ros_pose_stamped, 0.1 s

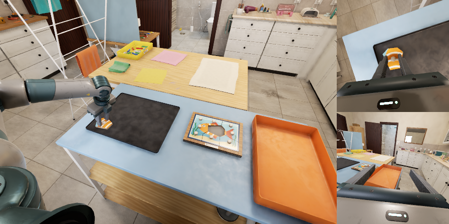R 339 -449 272, 93 36 -7, 36 -93 -3, 128. L 501 608 31, 2 33 -94, 100 -8 -1, 38. Base. Head 26 43. Camera 126 37 637, 66 32 -68, 44 -90 0
right_pose: {position: {x: 0.3395, y: -0.4488, z: 0.2724}, orientation: {x: -0.722, y: -0.125, z: -0.668, w: 0.135}}
right_gripper: {position: 0.1280}
left_pose: {position: {x: 0.5014, y: 0.6085, z: 0.0307}, orientation: {x: -0.725, y: -0.668, z: -0.120, w: 0.116}}
left_gripper: {position: 0.0375}
base: {forward: 0.0000, left: 0.0000, turn_left: 0.000}
head: {pan: 0.453, tilt: 0.744}

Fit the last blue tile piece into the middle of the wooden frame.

right_pose: {position: {x: 0.3393, y: -0.4488, z: 0.2724}, orientation: {x: -0.721, y: -0.124, z: -0.668, w: 0.135}}
left_pose: {position: {x: 0.5018, y: 0.6076, z: 0.0304}, orientation: {x: -0.725, y: -0.668, z: -0.124, w: 0.115}}
left_gripper: {position: 0.0000}
head: {pan: 0.450, tilt: 0.744}
